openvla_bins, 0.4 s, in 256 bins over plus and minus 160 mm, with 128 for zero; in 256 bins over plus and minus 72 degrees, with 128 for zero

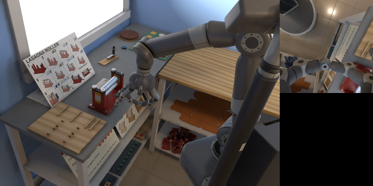R -2 50 1185, -10 78 62, -98 -18 7, 19, tips 0 -25 158, 30 101 174, 0 18 160, -30 111 168. Base. Camera 1870, 8 -78 -62

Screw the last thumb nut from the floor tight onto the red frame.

128 128 128 128 128 128 8 128 128 128 128 128 128 128 128 128 128 128 128 176 128 128
